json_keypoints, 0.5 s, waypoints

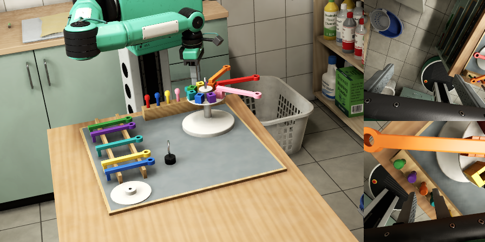R 419 -22 975, 1 1 -100, 78 -63 0, 30. L 568 349 1238, 0 0 -100, 0 -100 0, 110. Base. Camera 2109 -819 1794, -81 35 -46, 44 89 -9
{"right": {"points": [418.2, -22.4, 1095.4, 399.6, -5.9, 975.4, 438.4, -37.1, 975.5]}, "left": {"points": [568.5, 348.8, 1358.2, 568.4, 283.6, 1238.2, 568.3, 413.6, 1238.1]}, "base": [0.0, 0.0, 0.000]}

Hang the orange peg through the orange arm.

{"right": {"points": [417.0, -21.2, 1073.8, 399.1, -6.1, 953.7, 436.4, -36.3, 954.0]}, "left": {"points": [568.6, 348.5, 1358.1, 568.7, 283.5, 1238.1, 568.5, 413.5, 1238.1]}, "base": [0.1, -0.3, 0.001]}
